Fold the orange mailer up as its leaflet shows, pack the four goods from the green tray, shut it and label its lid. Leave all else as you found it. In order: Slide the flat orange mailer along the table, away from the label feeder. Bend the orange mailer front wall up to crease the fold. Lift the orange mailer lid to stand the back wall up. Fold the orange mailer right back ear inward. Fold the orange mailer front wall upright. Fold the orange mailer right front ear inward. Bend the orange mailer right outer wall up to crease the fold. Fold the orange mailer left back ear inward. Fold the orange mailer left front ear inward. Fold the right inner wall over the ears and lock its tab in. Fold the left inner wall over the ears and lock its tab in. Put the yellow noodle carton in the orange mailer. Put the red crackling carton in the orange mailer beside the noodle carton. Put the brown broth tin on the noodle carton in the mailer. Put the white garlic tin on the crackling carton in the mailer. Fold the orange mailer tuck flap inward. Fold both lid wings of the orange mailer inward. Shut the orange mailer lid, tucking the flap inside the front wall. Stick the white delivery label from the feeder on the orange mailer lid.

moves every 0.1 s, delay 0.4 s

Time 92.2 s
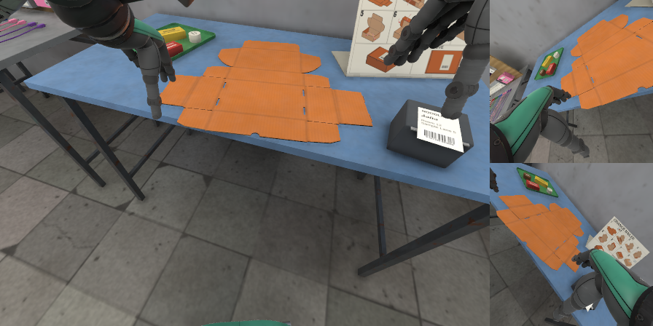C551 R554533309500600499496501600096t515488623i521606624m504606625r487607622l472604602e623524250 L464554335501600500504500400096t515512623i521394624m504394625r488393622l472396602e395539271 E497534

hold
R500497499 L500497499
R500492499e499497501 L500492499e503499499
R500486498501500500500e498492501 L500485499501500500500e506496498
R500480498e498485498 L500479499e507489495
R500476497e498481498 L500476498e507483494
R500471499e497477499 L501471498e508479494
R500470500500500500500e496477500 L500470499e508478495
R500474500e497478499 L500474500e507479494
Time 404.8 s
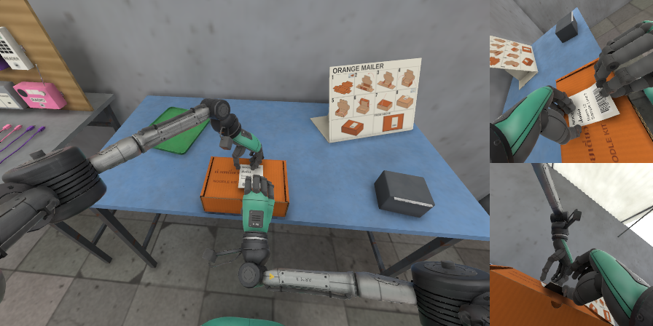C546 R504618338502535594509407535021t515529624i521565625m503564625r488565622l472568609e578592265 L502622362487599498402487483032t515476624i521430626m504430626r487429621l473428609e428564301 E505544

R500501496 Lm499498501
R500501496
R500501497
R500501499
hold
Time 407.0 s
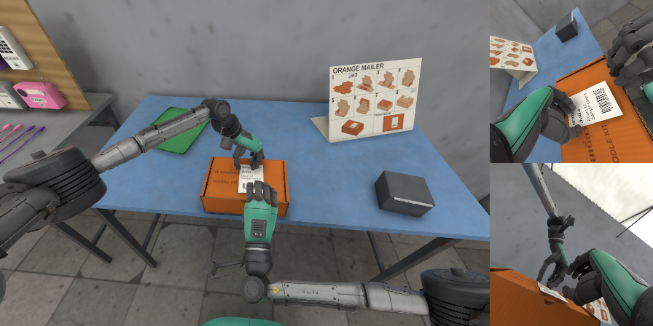C546 R507614329502535594509407535025t515527624i521567625m504567625r488568622l472570609e584592262 L502622362487599498402487483031t515476624i521430625m504430625r487429621l473428609e428564300 E505544

R507495496
hold
hold
hold
L494508499m501498501
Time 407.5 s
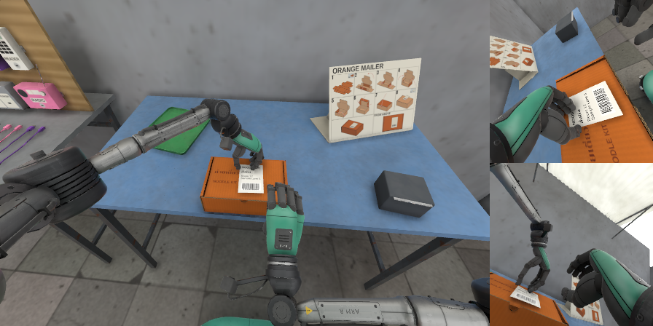C546 R516606321502535594509407535030t515524624i521570625m504570625r488570622l472572609e595587258 L502622362487599498402487483031t515476624i521430625m504430625r487429621l473428609e428564301 E505544

L484506497
L482506495
L489507495m500501500
L501507496i501503501m499501499
L513507497m499502499
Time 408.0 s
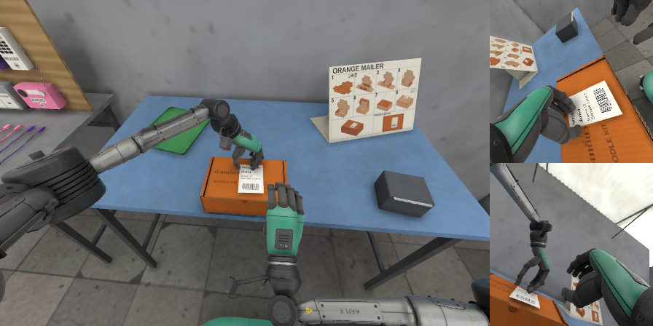C546 R516606321502535594509407535031t515524624i521570625m504570625r488571622l472572609e594587258 L501621362487599498402487483033t515476624i521428626m504429626r487429621l473428609e428564300 E505544

L521506496i502507500
L524506495i502505500
L519505491i501500500
L512504485
L504504479m500499500
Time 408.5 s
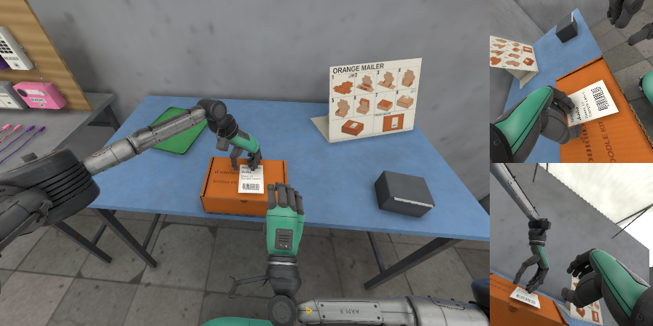C546 R516606321502535594509407535031t515524624i521570625m504570625r488571622l472572609e595587258 L502621361487599498402487483032t515476624i521428626m504430625r487429621l473428609e427565300 E505544

L497504477i501494501
L490504481i501494500
L482504489
L476504496
L472504499
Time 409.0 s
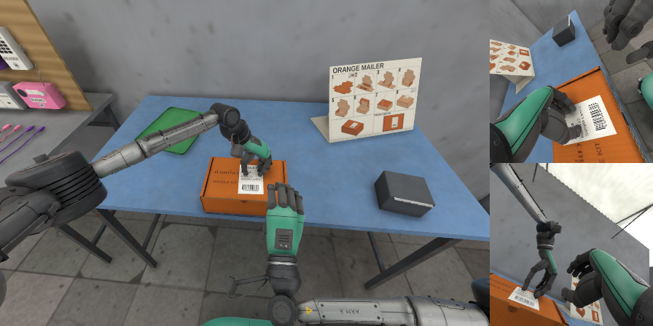C546 R516606321502535594509407535031t515524624i521570625m504570625r488571622l472572609e595587258 L507622353487599498402486483030t515476625i521432626m504430625r487429621l473428609e426566299 E505544

L473505498i499502500
L477505494i499503500
L483504487i499504500
L490504480i499505500
L498504478
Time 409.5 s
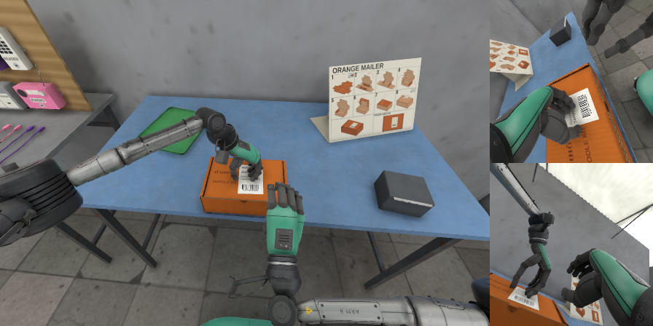C546 R516606321502535594509407535031t515524624i521570625m504570625r488571622l472572609e594587258 L498622351487599498402487483034t515476624i522425626m504430625r487429621l473428609e419566296 E505544

L507504482i500502500
L515504489
L522504493
L525504497i501496501
L526504498i501494502
